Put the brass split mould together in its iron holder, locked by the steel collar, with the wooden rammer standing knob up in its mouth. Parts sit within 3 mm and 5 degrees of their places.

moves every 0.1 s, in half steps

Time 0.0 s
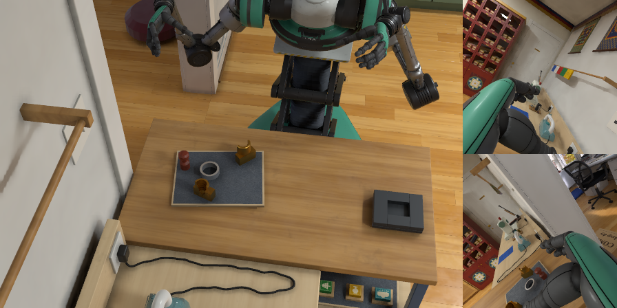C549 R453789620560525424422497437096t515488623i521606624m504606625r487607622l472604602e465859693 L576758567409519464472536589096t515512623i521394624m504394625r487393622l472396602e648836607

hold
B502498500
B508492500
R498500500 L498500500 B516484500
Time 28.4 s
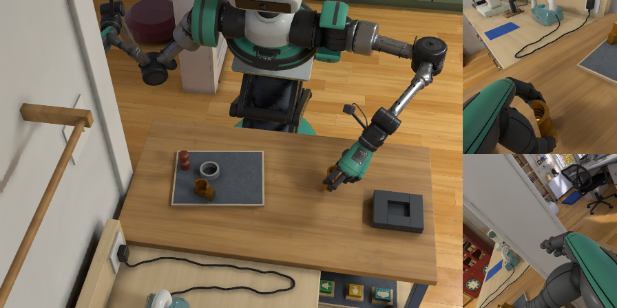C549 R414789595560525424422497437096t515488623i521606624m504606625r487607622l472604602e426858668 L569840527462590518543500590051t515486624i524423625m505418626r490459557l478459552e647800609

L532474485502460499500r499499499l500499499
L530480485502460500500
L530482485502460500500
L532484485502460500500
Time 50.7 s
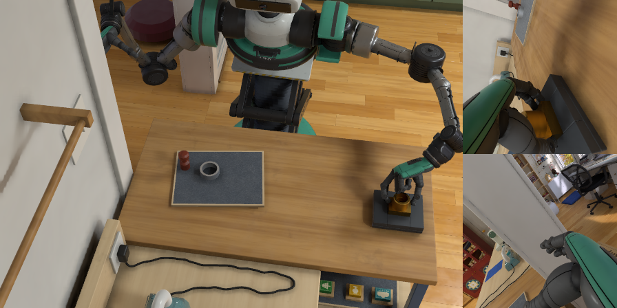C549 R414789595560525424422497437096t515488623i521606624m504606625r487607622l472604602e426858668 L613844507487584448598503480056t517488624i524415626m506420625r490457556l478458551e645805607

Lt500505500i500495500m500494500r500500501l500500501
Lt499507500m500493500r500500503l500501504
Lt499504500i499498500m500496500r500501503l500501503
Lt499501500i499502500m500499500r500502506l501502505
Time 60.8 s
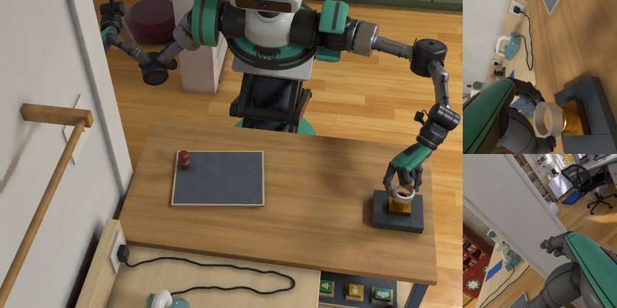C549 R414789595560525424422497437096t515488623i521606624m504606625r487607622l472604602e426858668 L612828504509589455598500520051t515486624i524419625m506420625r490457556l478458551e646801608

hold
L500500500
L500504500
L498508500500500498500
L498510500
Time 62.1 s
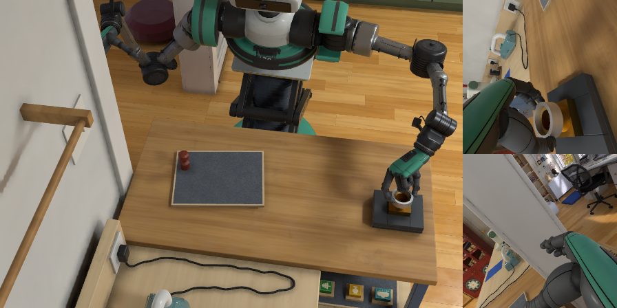C549 R414789595560525424422497437096t515488623i521606624m504606625r487607622l472604602e426858668 L612834503511589455598499520051t515486624i524419625m506420625r490457556l478458551e646802608

L500510500
L500510500
L502510500
L501510502
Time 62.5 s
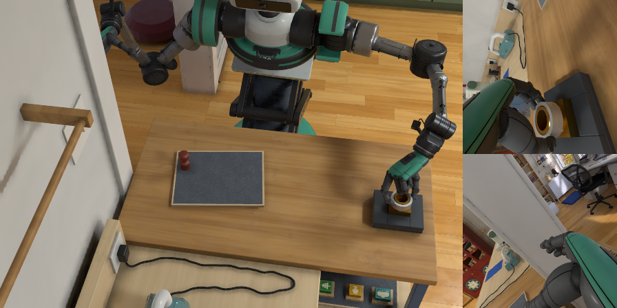C549 R414789595560525424422497437096t515488623i521606624m504606625r487607622l472604602e426858668 L612837503510589455598499520051t515486624i524419625m506420625r490457556l478458551e646802608

L500510502
L500510500
L500510500
L500510500t500486498i499505500m500508498
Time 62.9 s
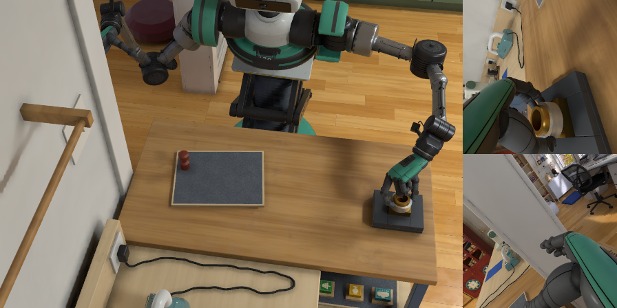C549 R414789595560525424422497437096t515488623i521606624m504606625r487607622l472604602e426858668 L612839503510589455598499520051t515486624i524419625m506420625r490457556l478458551e646803608

L500506502t500495500i500502500m500503500
Lt501500500i500499500m500499500
L502504500t501501500i500499500m500499500
Lt501501500i500498500m500498500
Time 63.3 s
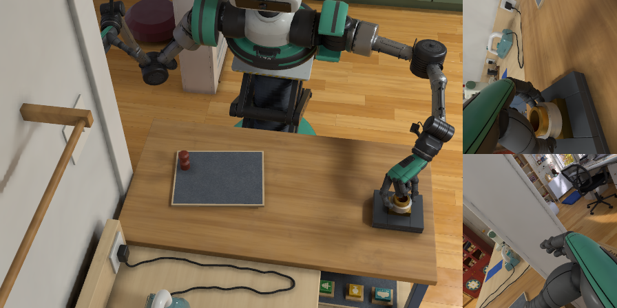C549 R414789595560525424422497437096t515488623i521606624m504606625r487607622l472604602e426858668 L612840503510589455598499520055t515488624i524418625m506418625r490457556l478458551e647803608

Lt500502500i500497500m500498500
Lt500506500i500495500m500495500r500501501l500501501
Lt500504500i500496500m500496500r500501502l500500503
Li500499500m500498500r500502506l500501504
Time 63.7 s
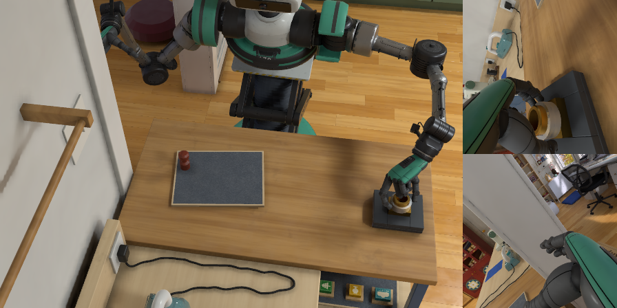C549 R414789595560525424422497437096t515488623i521606624m504606625r487607622l472604602e426858668 L612840503510589455598499520062t515491625i524414625m506415625r490458556l478459552e647803608

Lr500501504l501502506
Lr500501507
Ll501500502
Lr500501503l500500502
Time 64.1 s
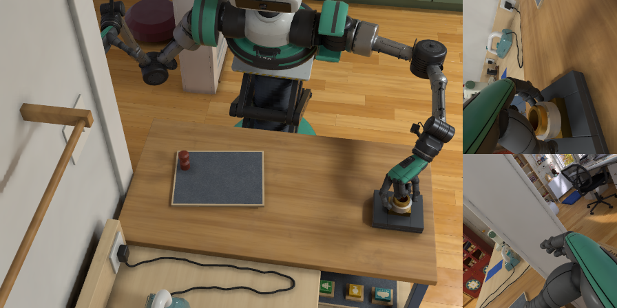C549 R414789595560525424422497437096t515488623i521606624m504606625r487607622l472604602e426858668 L612840503510589455598499520064t515493624i523414625m506414625r490459564l478460558e647803608

Lr500500502
hold
Ll501501501
hold
L500500500
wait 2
L500478502t500503500i500497500m500497500
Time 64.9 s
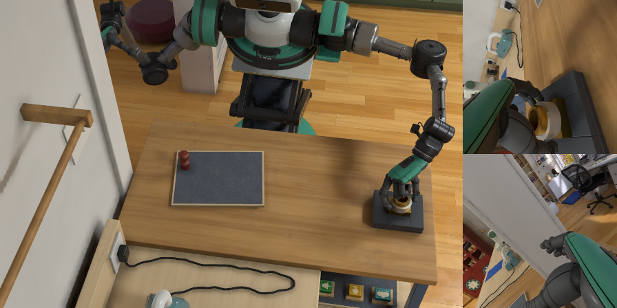C549 R414789595560525424422497437096t515488623i521606624m504606625r487607622l472604602e426858668 L612840503510589455598499520064t515493624i523414625m506414625r490460566l479461560e647803608

L493454502
L467438510500504500500t500505500i500495500m500495500
L435440521500508500500t500502500i500498500m500498500
L411450528500510500500t500504500i500497500m500496500
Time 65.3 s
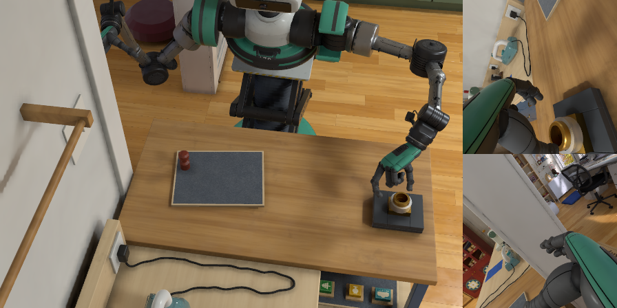C549 R414789595560525424422497437096t515488623i521606624m504606625r487607622l472604602e426858668 L604829506509588454599499517072t515497625i524409625m506409625r490460566l479461560e646801607

L398464531500512500500e495486488
L393474533500512500500t500502500m500498500
L391478533500512502500
L389484534500514502500
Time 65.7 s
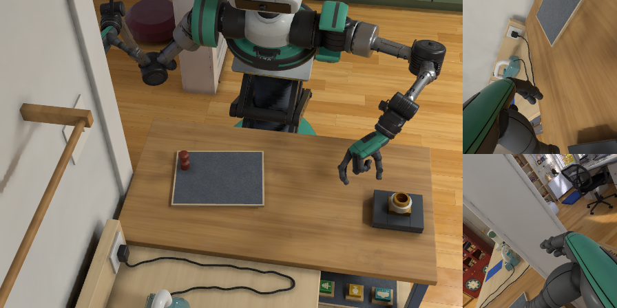C549 R414789595560525424422497437096t515488623i521606624m504606625r487607622l472604602e426859668 L585824512506588454599499510077t515499625i524408625m506407625r490460566l479461560e644799605

L391488533498514500500
L391490533498514500500
L391492533500514502500e473488467
L389492534500514502500e471488466
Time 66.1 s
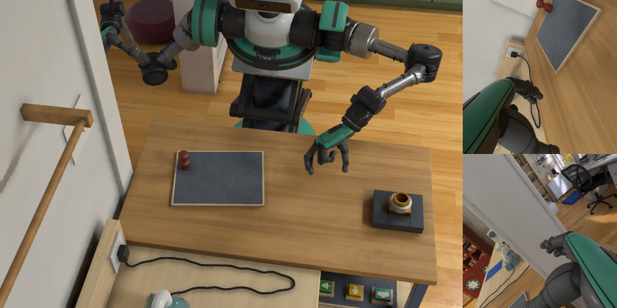C549 R414789595560525424422497437096t515488623i521606624m504606625r487607622l472604602e426858668 L559822519500588453600499499077t515499625i524408625m506407625r490460566l479461560e640798599

L391492535500512502500e462484460
L391496533500512500500e461488459
L389496532498514500500e455486458
L389498534498514501500e449490457
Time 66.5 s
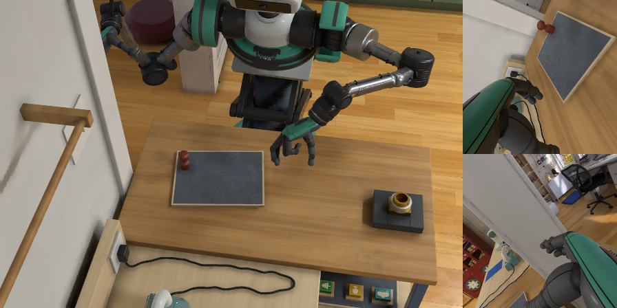C549 R414789595560525424422497437096t515488623i521606624m504606625r487607622l472604602e426859668 L539821525497588452600499491077t515499625i524408625m506407625r490460566l479461560e631795590

L391498535498514501500e445490458
L391500533500514502500e438488458
L391500533500512502500e435484461
L391500533498512501500e427488461
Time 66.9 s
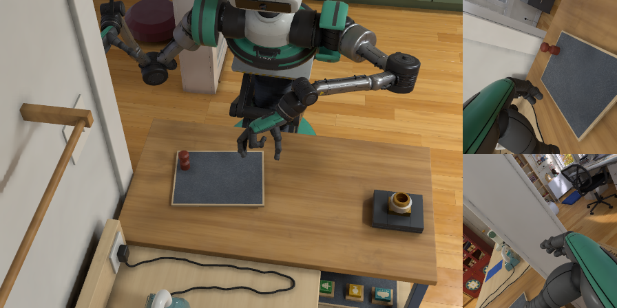C549 R414789595560525424422497437096t515488623i521606624m504606625r487607622l472604602e426858668 L516821532492588452598499482077t515499625i524408625m506407625r490460566l479461560e619792581

L391502533498512501500e424490465
L391504535500514502500e417492467
L391504533498514501500e416490473
L391506533498514501500e413490479
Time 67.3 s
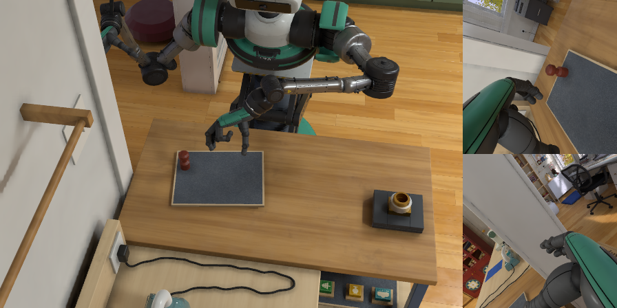C549 R414789595560525424422497437096t515488623i521606624m504606625r487607622l472604602e426859668 L491822539487587453596499472077t515499625i524408625m506407625r490460566l479461560e602790575

L391508533498512501500
L393510533500512502500
L400514531500512502500
L418518525498510501500
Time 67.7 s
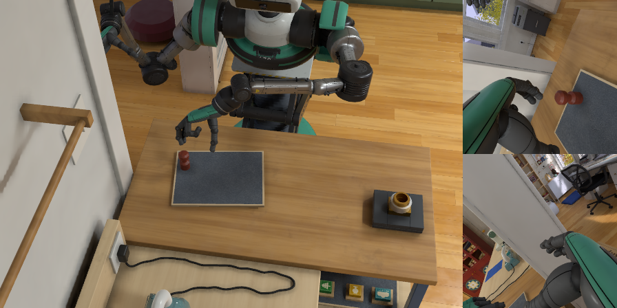C549 R414789595560525424422497437096t515488623i521606624m504606625r487607622l472604602e426858668 L469824546482587454593500464077t515499625i524408625m506407625r490460566l479461560e584790572

L438520518e446502501
L467514508
hold
L502500500
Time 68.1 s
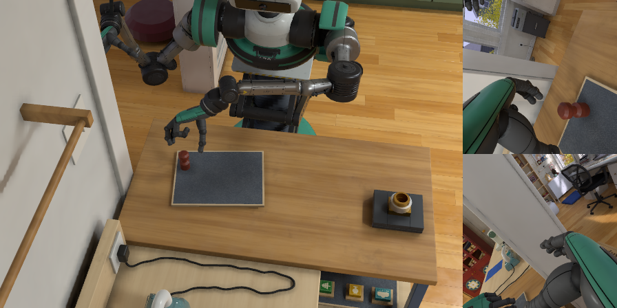C549 R414789595560525424422497437096t515488623i521606624m504606625r487607622l472604602e426858668 L463827548482586453593500463077t515499625i524408625m506407625r490460566l479461560e576790572

hold
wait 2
Li500499500m500501500
Lt500503500i498495501m499514497
Lt500508500i495491500m498536483
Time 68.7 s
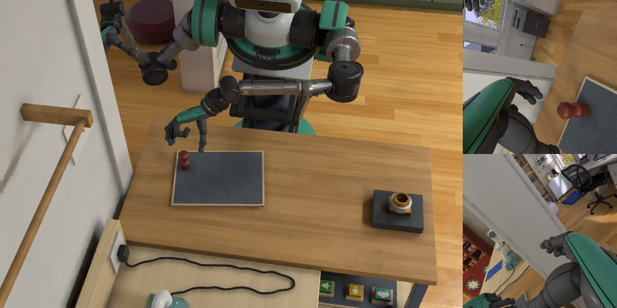C549 R414789595560525424422497437096t515488623i521606624m504606625r487607622l472604602e426858668 L463827548481586453593500463077t515500625i523406626m506411625r490460566l479461560e576790572

Lt500511499i493490499m499543463
Lt500509498i494492498m501532454
hold
hold
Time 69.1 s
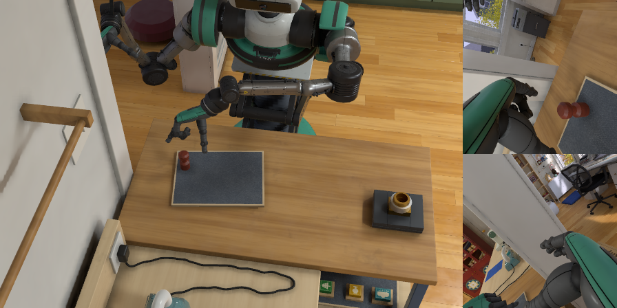C549 R414789595560525424422497437096t515488623i521606624m504606625r487607622l472604602e426858668 L463827548481586453593500463071t515511623i516394624m506456578r490460566l479461560e576790572

hold
Lt500501500
hold
L495502503t500489502i499505502
L490512508t500483502i499510502
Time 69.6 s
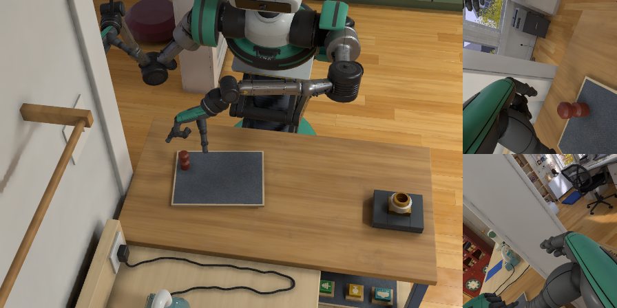C549 R414789595560525424422497437096t515488623i521606624m504606625r487607622l472604602e426858668 L463827548481586453593500463072t515512623i516394624m506456575r490460566l479461560e576790572

L485524513t500485501i500511501
L487536511t500489500i500512500
L492542506t500490500i500511500
L497540503t500488500i500512500
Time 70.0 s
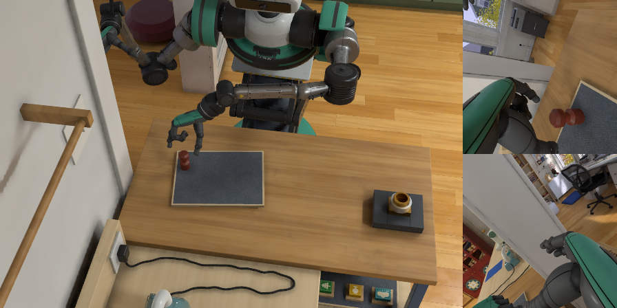C549 R414789595560525424422497437096t515488623i521606624m504606625r487607622l472604602e426858668 L461834550482586453593500463043t515492625i515411625m506456575r490460566l479461560e574793572

L500534500t500495500i500512500
L500524500t500497500i500505500
L500516500t500498500i500505500
hold
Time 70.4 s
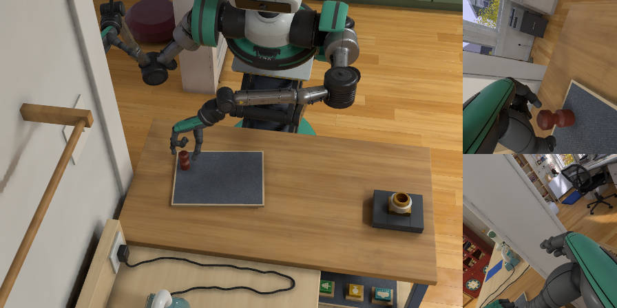C549 R414789595560525424422497437096t515488623i521606624m504606625r487607622l472604602e426858668 L461839550481586453593500463032t515485625i515421626m506456575r490460566l479461560e574796572

Lt500497500
Lt500497499i500505499m500500499r500500499l500500499
Lt500499500i500502500l500499500
Lt500494500i500506500
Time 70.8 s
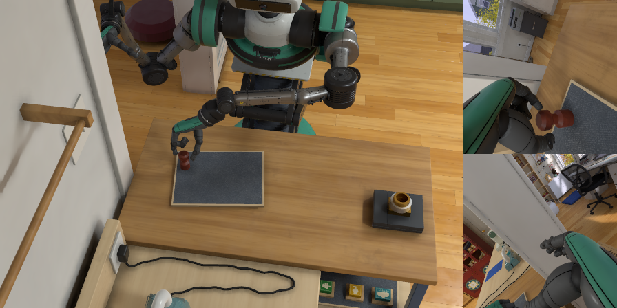C549 R414789595560525424422497437096t515488623i521606624m504606625r487607622l472604602e426858668 L461839550481586453593500463026t515482624i515426625m506457574r490460566l479461559e574796572

Lt500490500i500510500
Lt500497500i500503500
Lt501493499i501507499m500500499r500500499l501500499
Lt501489497i502511497m500500497r500500497l501500497
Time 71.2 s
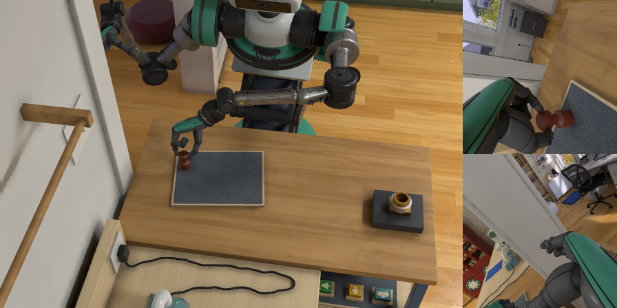C549 R414789595560525424422497437096t515488623i521606624m504606625r487607622l472604602e426858668 L461839550481586453593500463016t515475624i516432625m506457573r490460565l479460559e574796571

Lt501487497i501513497
Lm500500497r500500497l501500497
Lm500500497r500500497l500500498
Lm500500497l500500498
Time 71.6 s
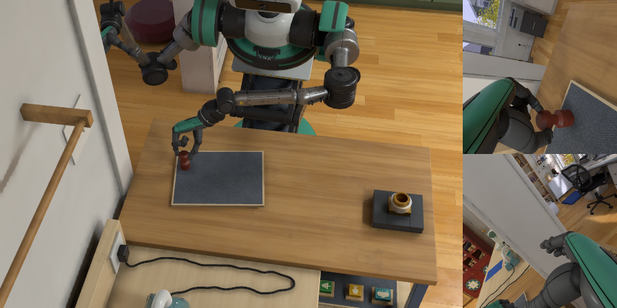C549 R414789595560525424422497437096t515488623i521606624m504606625r487607622l472604602e426858668 L461839550481586453593500463015t515475624i515433625m506456569r490460561l479460556e574796571

Lm500500497r500500497l500500498
hold
L500498500m500500497r500499497l500499498
L504480499e504486501
L515460498e512478501
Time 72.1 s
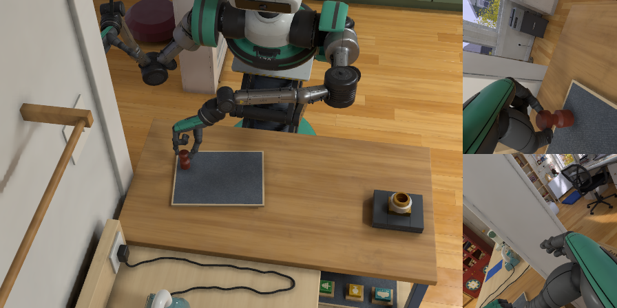C549 R414789595560525424422497437096t515488623i521606624m504606625r487607622l472604602e426859668 L461837550481586453593500463015t515475624i515433625m506456565r490459558l478459553e575795572

L544452488502498500500t500488497m500499498r500499498l500499498e541480500
L576458477502494499500e568484500
L600468469502490499500e586488503
L607474469503488497500i502512497m500499499r500498499e589490507
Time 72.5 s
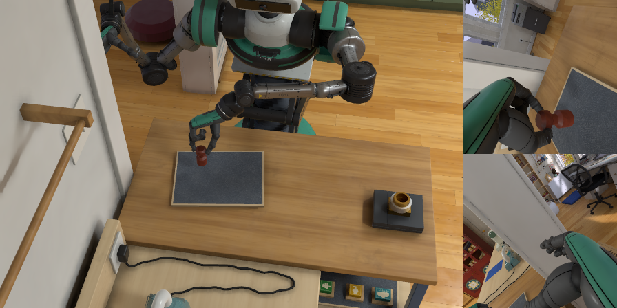C549 R414789595560525424422497437096t515488623i521606624m504606625r487607622l472604602e426859668 L474830546483587453594500466015t515474624i515433625m506455563r490458556l478458551e587791572

L609476467503486497500e589492514
L607478467503486497500e588494520
L609480467503486497500
L611484468503486497500
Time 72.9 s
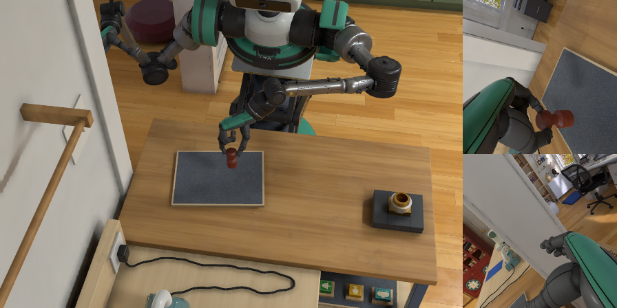C549 R414789595560525424422497437096t515488623i521606624m504606625r487607622l472604602e426858668 L496825539489588453597499475016t515474624i515433625m506455563r490457556l478458551e604790575

L611486468503488497500
L609484465503488497500
L609484465503486497500e568504535
L611486468503486497500e565502539
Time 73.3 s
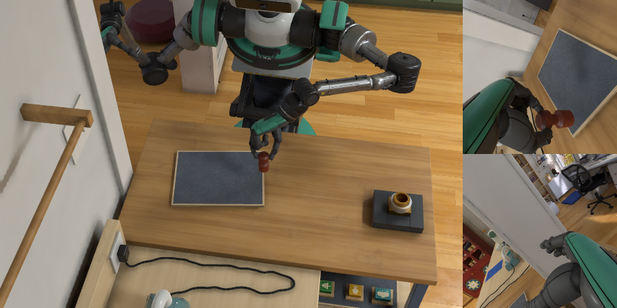C549 R414789595560525424422497437096t515488623i521606624m504606625r487607622l472604602e426858668 L521822531496589454599497486016t515474624i515433625m506455563r490457556l478458551e620792582

L611488468502486499500e558504539
L609488467502488499500e551506537
L609488465503488497500e548508539
L609488467505486497500e542508537
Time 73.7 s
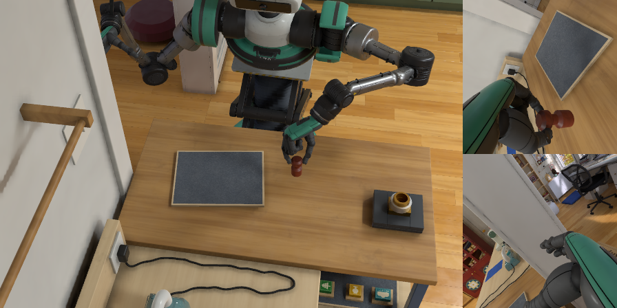C549 R414789595560525424422497437096t515488623i521606624m504606625r487607622l472604602e426859668 L544820524501589455600496494016t515474624i515433625m506455563r490457556l478458551e631794590

L609486467504486499500e538508536
L609488467502486499500e535506535
L609492465503488497500
L609490465503488497500
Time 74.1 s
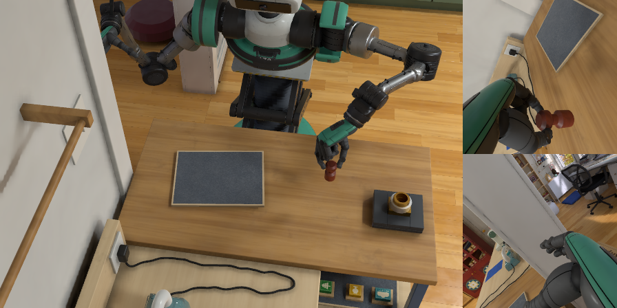C549 R414789595560525424422497437096t515488623i521606624m504606625r487607622l472604602e426859668 L564818518505590457600496502016t515474624i515433625m506455563r490457556l478458551e638795597

L609492467502486499500
L609492467502486499500
L609494467502486499500
L609496465503488497500e508496510
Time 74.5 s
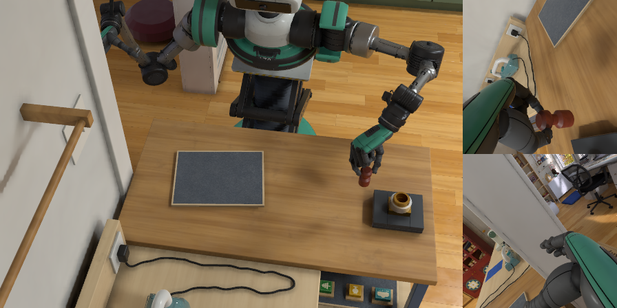C549 R414789595560525424422497437096t515488623i521606624m504606625r487607622l472604602e426858668 L586817511509591460599495511016t515474624i515433625m506455563r490457556l478458551e641797601

L609498467503488497500
L605500468502488499500
L587508474502490499500
L567512479500494498500
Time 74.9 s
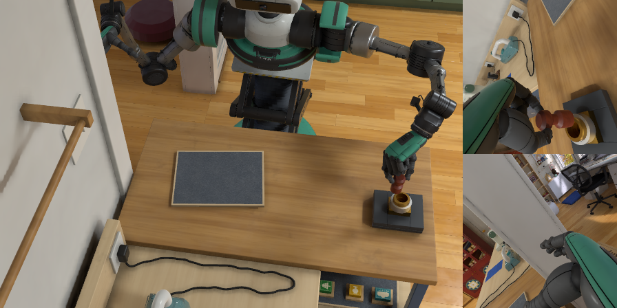C549 R414789595560525424422497437096t515488623i521606624m504606625r487607622l472604602e426859668 L607817505513592463598494519016t515474624i515433625m506455563r490457556l478458551e642796601

L536508488
L513502497
hold
hold
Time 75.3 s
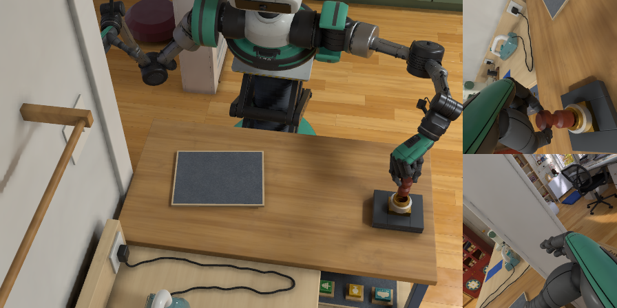C549 R414789595560525424422497437096t515488623i521606624m504606625r487607622l472604602e426859668 L612818504514592462598493520016t515474624i515433625m506455563r490457556l478458551e642797601

L500500500
L500504498
L501508496502498500500
L499510494503498503500
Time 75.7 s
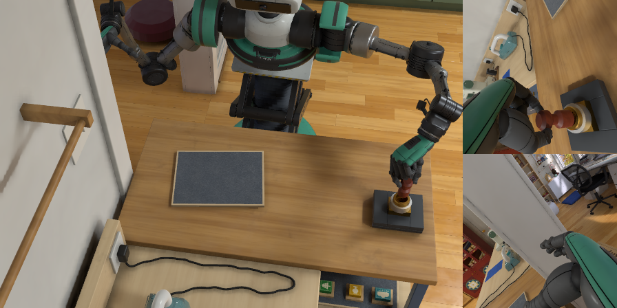C549 R414789595560525424422497437096t515488623i521606624m504606625r487607622l472604602e426859668 L612819503514592463598493521016t515474624i515433625m506455563r490457556l478458551e641797601

L499508494
L499506496
L499506496
L499506496
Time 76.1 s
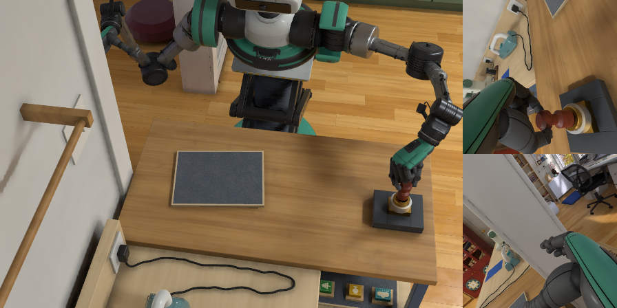C549 R414789595560525424422497437096t515488623i521606624m504606625r487607622l472604602e426859668 L612821502513592464598494521016t515474624i515433625m506455563r490457556l478458551e641797600

L499506496
L499506496
L499506498496500501500
L500506502491500502500
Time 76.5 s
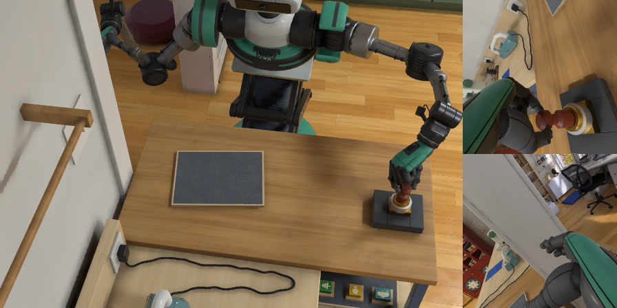C549 R414789595560525424422497437096t515488623i521606624m504606625r487607622l472604602e426859668 L612822501513592463598494521016t515474624i515433625m506455563r490457556l478458551e641798600

L502506507489500503500
L503508511487500503500
L503508511487500503500
L502510509489500503500
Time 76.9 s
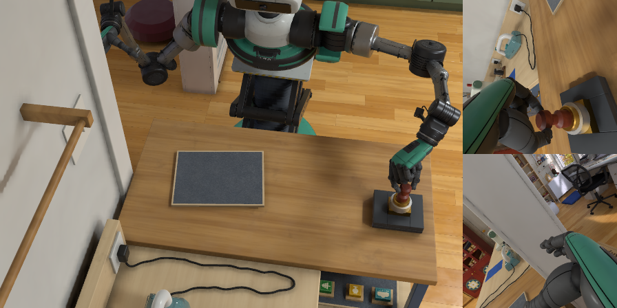C549 R414789595560525424422497437096t515488623i521606624m504606625r487607622l472604602e426859668 L612824503511588455598499521016t515474624i515433625m506455563r490457556l478458551e645800605

L502508507491500504500
L501508504
L501508502
L500508502
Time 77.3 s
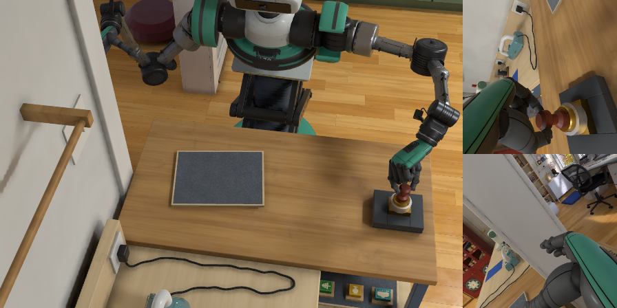C549 R414789595560525424422497437096t515488623i521606624m504606625r487607622l472604602e426859668 L612826503510587452598501521016t515474624i515433625m506455563r490457556l478458551e646801608

L502506500t501494499i501508498
Lt500499500i500501500
Lt500501500i500499500
L500502500t500501500i500499500
Lt500502500i500498500
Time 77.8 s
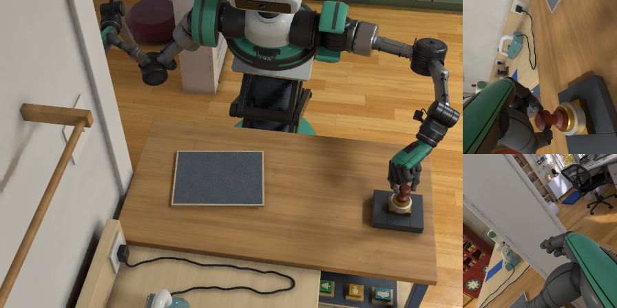C549 R414789595560525424422497437096t515488623i521606624m504606625r487607622l472604602e426859668 L612827503510587452598501521018t514476624i515431625m506455563r490457556l478458551e647801609

Lt500503500i500498500
Li500498500
Li500498500m500501503r500501502l500501501
Lt501501500m500501506r500504504l501503503
Lr500501505l501502505
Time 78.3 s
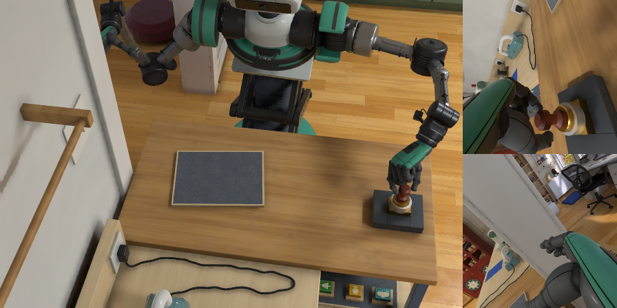C549 R414789595560525424422497437096t515488623i521606624m504606625r487607622l472604602e426859668 L612827503510587452598501521022t514478624i515428625m506456565r490458557l478460552e647801609

Lm500500506r500501503
Lt500501500m500500505r499499505l500500502
Lm500501504l500500502
Lm500501503
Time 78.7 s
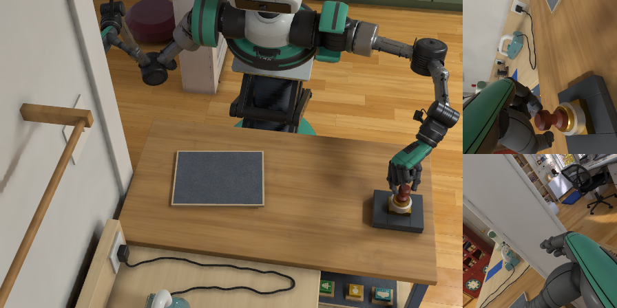C549 R414789595560525424422497437096t515488623i521606624m504606625r487607622l472604602e426859668 L612827503510587452598501521022t515479624i515427625m506456572r490459563l478461556e647801609

Lm500500502r500500502l501500502
L500492502t500505500i500495500
L500474502t500510500i500490500l500500502
L499450506r500501501
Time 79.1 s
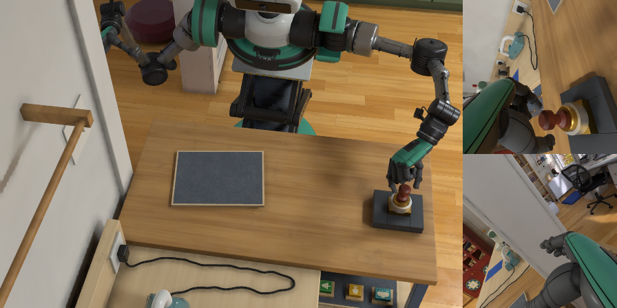C549 R414789595560525424422497437096t515488623i521606624m504606625r487607622l472604602e426859668 L612823503510587452598501521032t515486624i515420626m506456574r490459565l478461559e646801608

L496428517l500500501
L491418535
L487420561
L485432577
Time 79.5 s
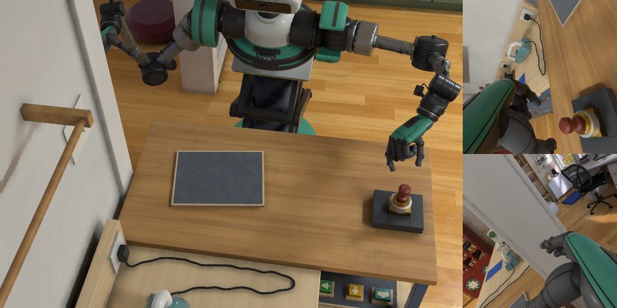C549 R414789595560525424422497437096t515488623i521606624m504606625r487607622l472604602e426859668 L610808512510587451598500521037t515489624i515417625m506456574r490460566l478461559e647799610

L483444584
L483458578502502500500
L487470563
L490482541
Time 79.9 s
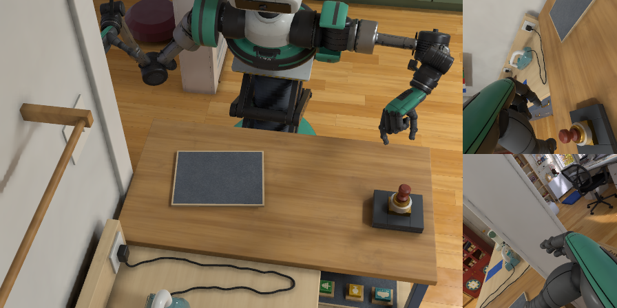C549 R414789595560525424422497437096t515488623i521606624m504606625r487607622l472604602e426859668 L607800526510587451598500521037t515489624i515417625m506456574r490460566l478461559e651799618

L495494519
L499498506
hold
hold
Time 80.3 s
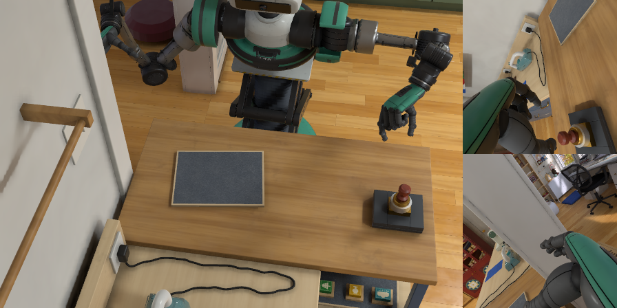C549 R414789595560525424422497437096t515488623i521606624m504606625r487607622l472604602e426859668 L607799528510587452598500521037t515489624i515417625m506456574r490460566l478461559e651799619

hold
hold
hold
hold
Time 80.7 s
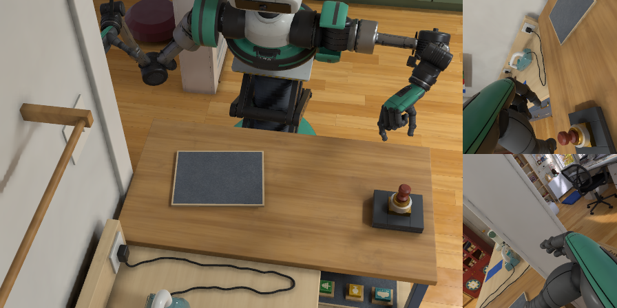C549 R414789595560525424422497437096t515488623i521606624m504606625r487607622l472604602e426859668 L607799528510587452598500521037t515489624i515417625m506456574r490460566l478461559e651799619

done
